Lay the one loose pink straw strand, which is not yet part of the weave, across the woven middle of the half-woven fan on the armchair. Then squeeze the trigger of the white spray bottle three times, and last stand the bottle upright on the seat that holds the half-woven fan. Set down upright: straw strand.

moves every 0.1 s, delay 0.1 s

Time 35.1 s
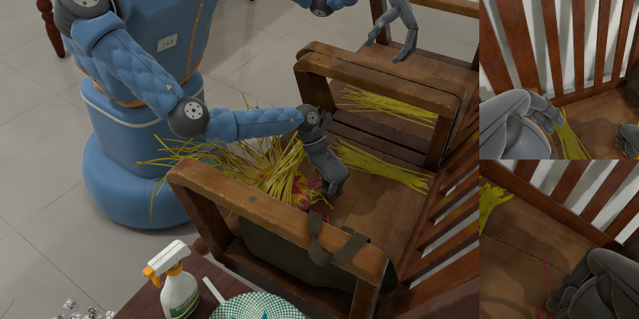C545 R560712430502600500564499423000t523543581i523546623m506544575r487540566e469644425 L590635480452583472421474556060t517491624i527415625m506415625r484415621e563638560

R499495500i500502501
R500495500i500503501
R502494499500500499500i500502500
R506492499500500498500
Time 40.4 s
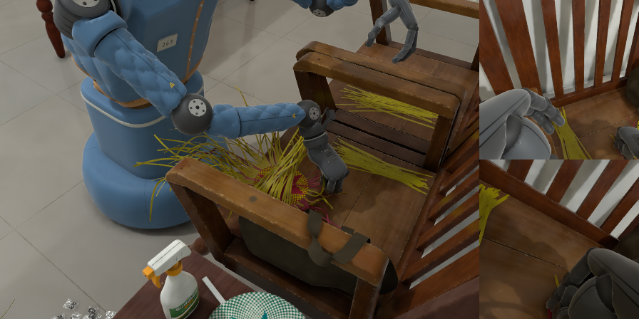C545 R560712432502600500557498418000t523544581i523546623m506544575r487540566e471645429 L590635480452583472421474556060t517491624i527415625m506415625r484415621e563638560

hold
R498500500t500500499i500501501
R498498500
R497497499
R498496499t500501500i500501500
R499494500
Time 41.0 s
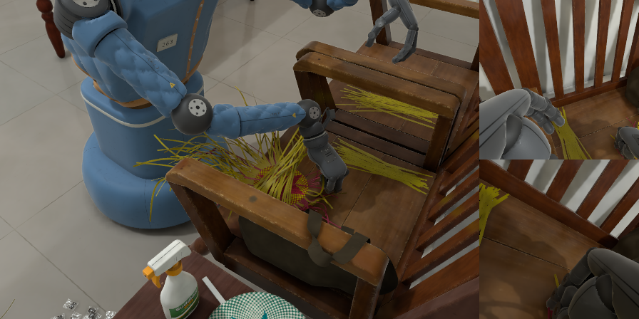C545 R560712433502600500557499418000t523544581i523547624m506544575r487540566e471645429 L590635480452583472421474556060t517491624i527415625m506415625r484415621e563638560

R499493500e503494497
R499494499e504492496
R499494500e504493498
R501493500
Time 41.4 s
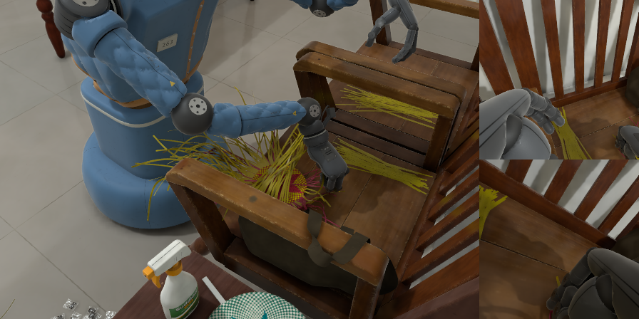C545 R560710432502600500557499418000t523543581i523547624m506544575r487540566e472643427 L590635480452583472421474556060t517491624i527415625m506415625r484415621e563638560

R503492499
R505490499
R508484497500499499500
R511475496500497498500
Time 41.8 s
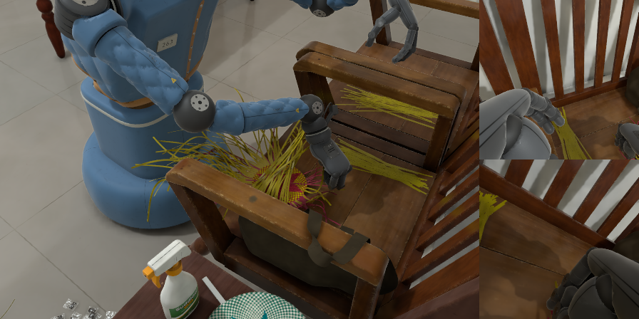C545 R562707432502600500557499418000t523543581i523547624m506544575r487540566e473640427 L590635480452583472421474556060t517491624i527415625m506415625r484415621e563638560

R512467496499495498500
R509458496498493497500
R505452496499491496500e498480479
R499448494499488497500e493477474
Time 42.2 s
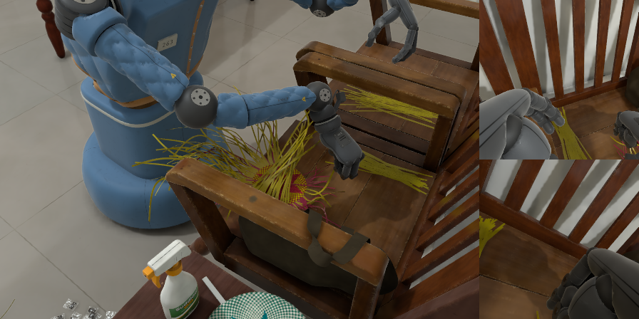C545 R567693430505600498563495423000t523543581i523547624m506544575r487540566e474635423 L590635480452583472421474556060t517491624i527415625m506415625r484415621e563638560

R494448494498486498500e490479473
R491453495499487499500e489481475
R490461495499488500500
R492471496499491500500
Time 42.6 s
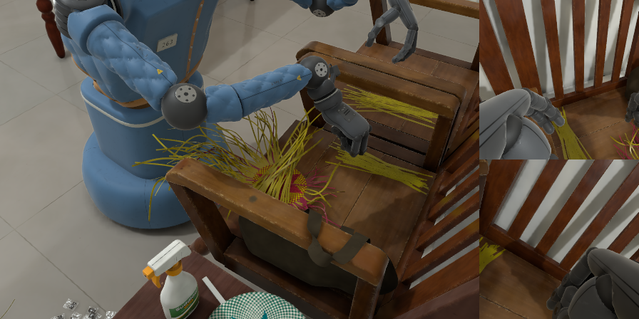C545 R565671428509600498577491436000t523543581i523547624m506544575r487540566e470625411 L590635480452583472421474556060t517491624i527415625m506415625r484415621e563638560

R495481498500495500500
R497491499500497500500
hold
hold
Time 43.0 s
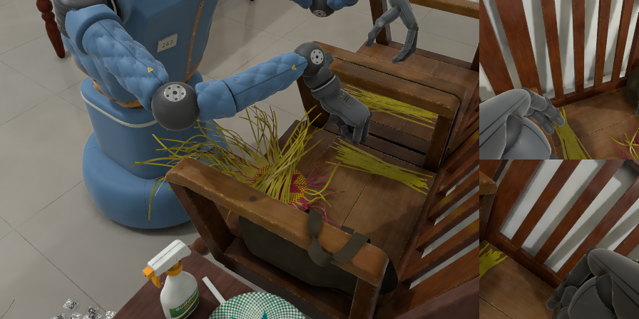C545 R563663427510600498583491444000t523543581i523547624m506544575r487540566e467621406 L590635480452583472421474556060t517491624i527415625m506415625r484415621e563638560

hold
hold
hold
R500499500
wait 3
R499495500e499509506 L498495500e499497499
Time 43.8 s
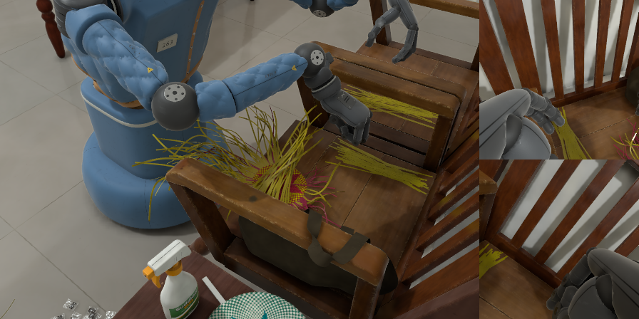C545 R564663426510600497583491445000t523543581i523547624m506544575r487540566e467621406 L590635480452583472421474556060t517491624i527415625m506415625r484415621e563638560

R499486501500500499500e497521518 L498487501e497488499
R498479501e495523529 L498478501499500499500e495480499
R498478500e496516534 L498477501e494477499
R499485500e498513535 L499484500e494481498
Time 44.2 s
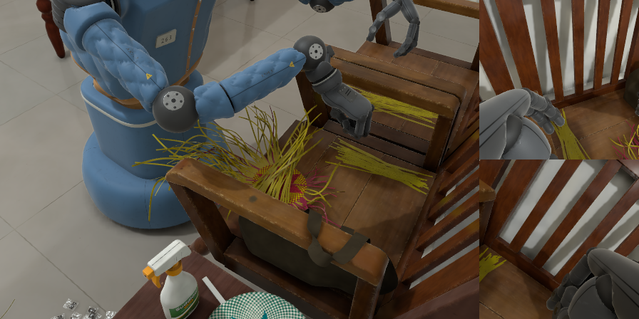C545 R564657427510599498583490445000t523543581i523547624m506544575r487540566e466628413 L590630481453584472421475556060t517491624i527415625m506415625r484415621e562633560

Re501517533 L500494499501500501500e496490496
R499502499e502515522 L500500498
Re502507509 L499501499
R499497500500500500500
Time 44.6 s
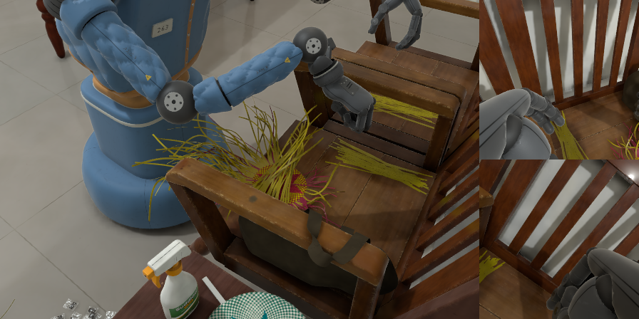C545 R563654427510599498583491445000t523543581i523547624m506544575r487540566e465634426 L590626481452583472421474556060t517491624i527415625m506415625r484415621e560628560

hold
hold
Rt500501503i500505502 L499498500
Rt499498518i502520505
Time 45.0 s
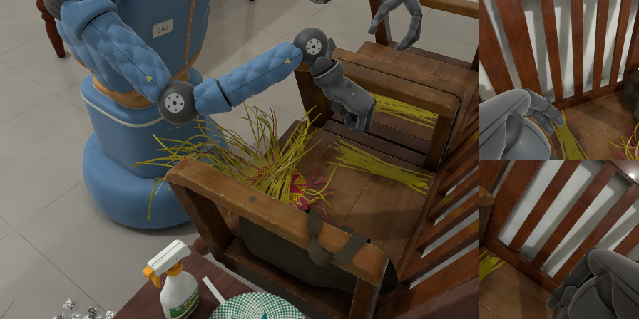C545 R563654426509600498583491444000t523543581i523547624m506544575r487540566e465634426 L590627480452583472421474556060t517491624i527415625m506415625r484415621e560628560

Rt497480538i504540504
Rt495451538i505548499
Rt495448521
Rt497466504i502520495
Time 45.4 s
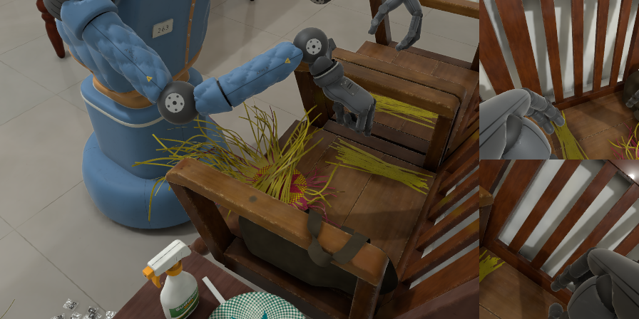C545 R564654426510600498583491445010t521534611i526577629m506544575r487540566e465634426 L590627480452583472421474556060t517491624i527415625m506415625r484415621e560628560

Rt499485497
Rt500494498
hold
R497497499500501499500t500509501i500498500
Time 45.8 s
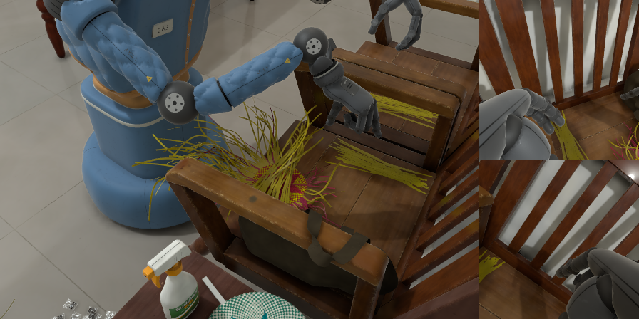C545 R564654426510600498583491445067t517489622i529601625m506544575r487540566e465634426 L590626480452583472421474556060t517491624i527415625m506415625r484415621e560628560

R493493496502502499500t500512502i499492500
R488488492504504499500t500511503i500498501
R482481487506506498500t500503501i501504499
R475476483508509497500t500501500i500500499e488500484
